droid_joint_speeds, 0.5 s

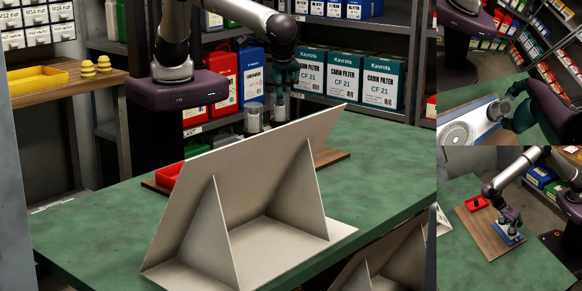R joints 19 49 38 66 2 95 -125, 539 75 142, 0 -1 -100, -75 67 -1, 43, tips 9 17 124, 24 75 125, 7 76 126, -10 43 56, -22 42 51. Torso joints 640. Base. Camera 1927 -961 629, -81 49 -34, 53 85 -3

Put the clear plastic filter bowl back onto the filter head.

[0.25, -0.61, -0.18, 0.89, 0.69, -1.39, 1.16, 0.70, 0.007, -0.001, 0.000, 0.000, 0.000, 0.000, 0.001, -0.002, -0.001, 0.000, 0.000, 0.000, 0.000, 0.000, 0.000, 0.000, 0.000, 0.000, 0.000]
